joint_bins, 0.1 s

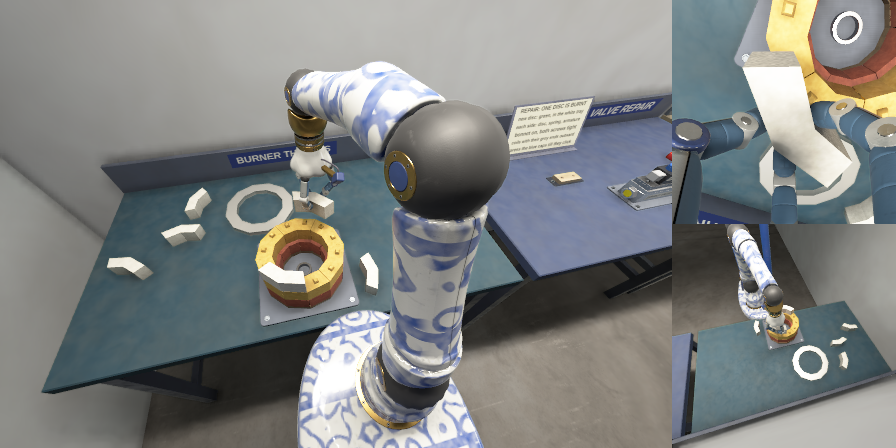R joints 1 12 15 97 -2 73 -75, 467 88 198, -3 2 -100, 2 100 2, 28, tips 0 -19 146, 24 14 147, -16 10 145. Torso joints 485. Base. Camera 14 134 654, 61 -14 -78, -22 -98 0

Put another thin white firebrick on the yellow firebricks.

128 129 128 133 128 123 129 23 128 128 128 128 128 128 128 129 128 128 128 128 128
